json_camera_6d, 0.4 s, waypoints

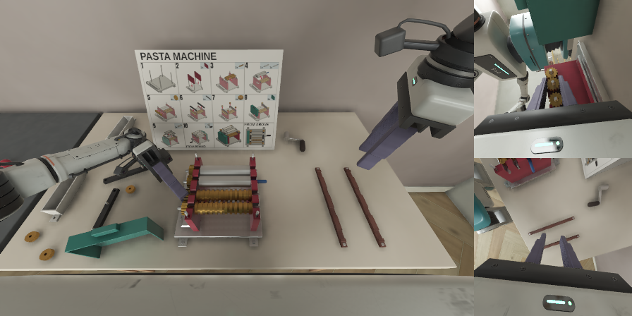R 269 -7 350, 1 60 80, 47 -71 53, 37. L -134 96 427, 71 58 -39, 0 55 83, 29. Base. Head 0 53. Camera 493, 0 -60 -80
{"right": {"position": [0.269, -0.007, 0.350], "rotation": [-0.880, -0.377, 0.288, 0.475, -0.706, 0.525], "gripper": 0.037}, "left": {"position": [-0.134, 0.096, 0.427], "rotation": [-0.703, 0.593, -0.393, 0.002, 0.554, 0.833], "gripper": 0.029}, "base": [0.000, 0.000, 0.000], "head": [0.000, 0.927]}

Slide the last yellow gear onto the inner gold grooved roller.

{"right": {"position": [0.270, -0.007, 0.350], "rotation": [-0.880, -0.378, 0.288, 0.475, -0.706, 0.526], "gripper": 0.037}, "left": {"position": [-0.133, 0.096, 0.427], "rotation": [-0.698, 0.597, -0.395, 0.002, 0.553, 0.833], "gripper": 0.044}, "base": [0.000, 0.000, 0.000], "head": [-0.002, 0.926]}
